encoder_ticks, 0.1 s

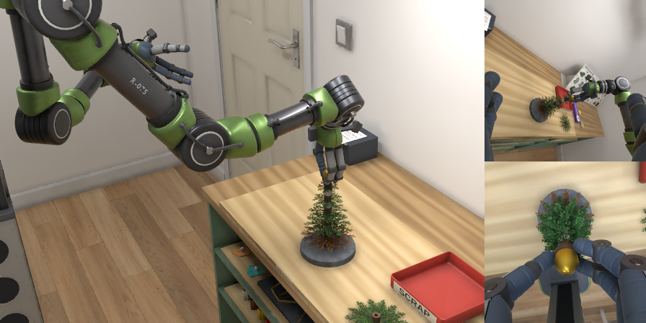R joints -5 28 68 39 -89 100, 642 -108 230, 0 -1 -100, -6 -100 1, 18, tips 0 -19 145, 12 17 147, -12 16 146. L joints 49 -12 113 113 -102 67, 448 289 428, 81 -54 -22, -19 -60 77, 126, tips 0 75 145, 12 -74 147, -12 -74 147. Torso joints 827. Base. Camera -58 -1266 1005, 34 81 -48, 91 -41 -6
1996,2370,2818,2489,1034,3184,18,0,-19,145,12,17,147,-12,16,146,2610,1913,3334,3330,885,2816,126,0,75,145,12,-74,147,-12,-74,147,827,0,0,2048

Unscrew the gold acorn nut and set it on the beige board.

1993,2462,2663,2473,849,2856,4,0,-10,142,12,10,145,-12,12,145,2609,1913,3334,3330,885,2815,126,0,75,145,12,-74,147,-12,-74,147,827,0,0,2048
